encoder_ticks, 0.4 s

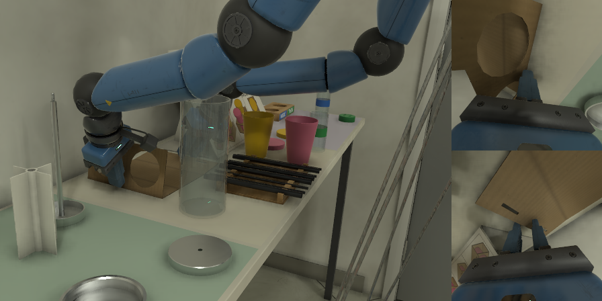R joints -10 9 71 -9 -50 46, 589 -155 22, 52 -4 -85, 46 85 24, 25. L joints -3 26 48 28 -62 -5, 609 90 24, 21 -43 -88, 0 90 -44, 0. Torso joints 789. Base. Camera 30 747 362, 43 -85 -30, -89 -46 4
1935,2152,2859,1940,1475,2574,25,2009,2340,2598,2369,1341,1997,0,789,0,0,2048

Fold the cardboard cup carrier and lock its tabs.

1937,2155,2846,1948,1484,2572,24,2007,2346,2579,2369,1351,1993,0,788,0,0,2048
